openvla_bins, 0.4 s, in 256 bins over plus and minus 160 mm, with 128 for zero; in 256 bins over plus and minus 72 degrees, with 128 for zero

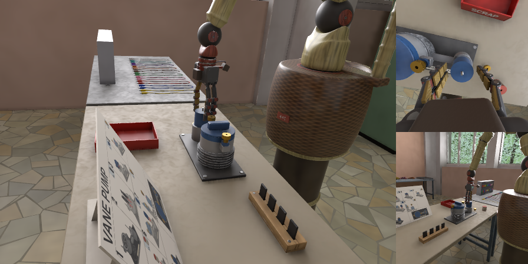R 17 -78 1076, -8 90 43, -51 -41 76, 80. Base. Camera 515, 7 -90 -43

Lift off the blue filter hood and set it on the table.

129 130 129 128 128 128 78 128 128 128
